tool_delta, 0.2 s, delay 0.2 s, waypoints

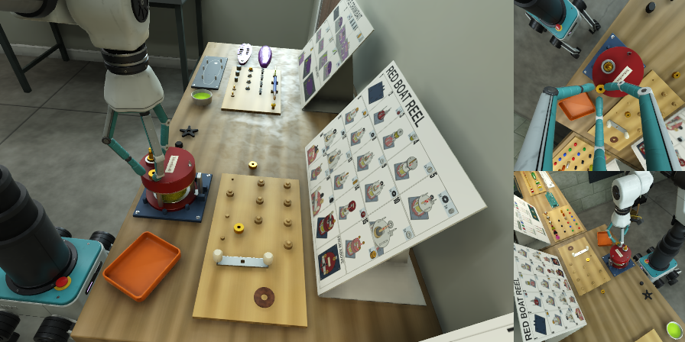R -173 407 431, 0 100 0, 99 0 11, 23, tips 0 -18 200, 16 8 199, -16 9 199. Base. Camera 530, 4 68 73, 100 -6 0

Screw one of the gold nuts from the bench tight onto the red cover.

R501500501500500374501t500499500i500500500m500500500 B500501500
